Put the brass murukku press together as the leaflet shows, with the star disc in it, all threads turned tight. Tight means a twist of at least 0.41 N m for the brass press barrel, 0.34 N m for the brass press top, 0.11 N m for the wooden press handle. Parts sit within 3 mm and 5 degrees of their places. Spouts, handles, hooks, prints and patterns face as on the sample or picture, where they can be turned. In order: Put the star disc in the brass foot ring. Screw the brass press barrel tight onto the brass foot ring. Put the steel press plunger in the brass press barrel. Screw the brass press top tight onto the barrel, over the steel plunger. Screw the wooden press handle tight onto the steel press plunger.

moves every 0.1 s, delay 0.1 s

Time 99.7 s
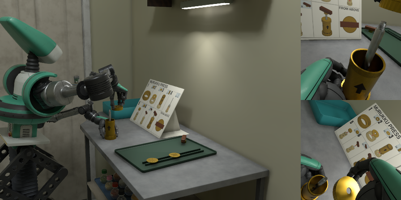C513 R454598662500600500542500591053t515513625i524581626m507581625r490543556l478542551e452554554 L446644669528569433408499461039t514491624i515418625m506455563r490457556l478458551e332633719

R483501514501488501500
R493509506500492501500
R498510501500495500500
R500507500
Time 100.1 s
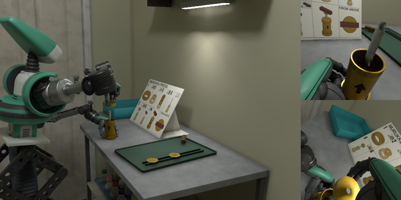C513 R446596668500600500525500597053t515513625i524581626m507581625r490543556l478542551e454551561 L446644669528569433408499461039t514491624i515418625m506455563r490457556l478458551e332633719

R500502500
hold
hold
R499504498
R499509497t503530494m499486497
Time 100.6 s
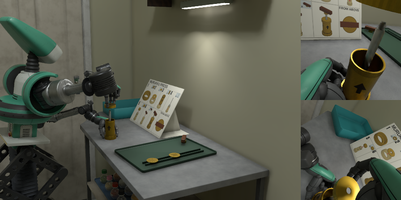C513 R446598668500600500523500597053t515513625i524581626m507581625r490543556l478542551e455552561 L446644669528569433408499461039t514491624i515418625m506455563r490457556l478458551e332633719

R499512497
R499514498
R499515500
R499517500
